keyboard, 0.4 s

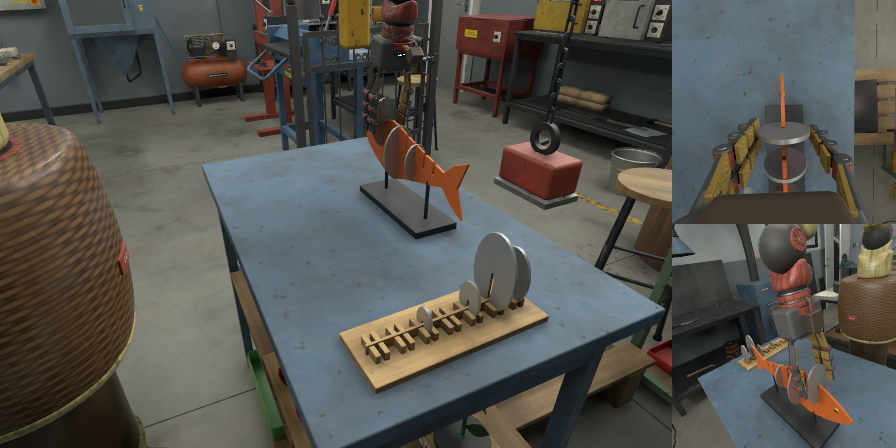R 106 274 951, -7 99 15, 92 1 40, 67. Base. Camera 459, -2 50 87, 100 3 0

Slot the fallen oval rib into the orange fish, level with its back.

> f41 x13
